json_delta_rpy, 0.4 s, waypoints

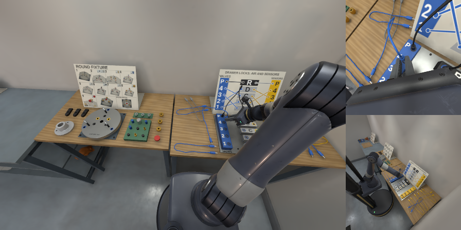R 473 -151 91, 40 45 -80, 76 -65 0, 12. Base. Camera 17 157 663, 63 4 -78, 6 -100 0

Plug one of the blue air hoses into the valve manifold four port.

{"arm": {"position": {"x": -0.1, "y": 0.3, "z": -1.8}, "rotation": {"roll": -0.1, "pitch": 0.0, "yaw": 0.0}, "grip": 0.00}}
